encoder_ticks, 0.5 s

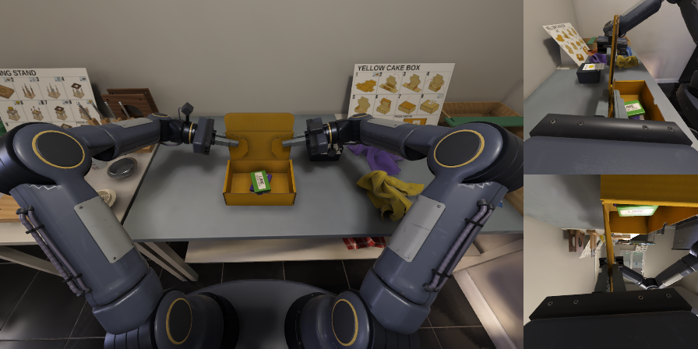R joints 10 36 5 83 54 76 -123, 535 -77 176, 1 97 -25, -99 -2 -13, 6. L joints 11 35 6 83 53 76 57, 534 87 178, 3 -97 -26, -99 0 -13, 7. Torso joints 383. Base. Head 0 50. Camera 50 0 592, 64 0 -77, 0 -100 0
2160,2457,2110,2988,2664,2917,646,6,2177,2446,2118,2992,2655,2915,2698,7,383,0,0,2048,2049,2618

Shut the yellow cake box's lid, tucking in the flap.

2158,2452,2109,2993,2665,2907,648,46,2178,2443,2119,2999,2661,2907,2696,0,383,0,0,2048,2048,2618
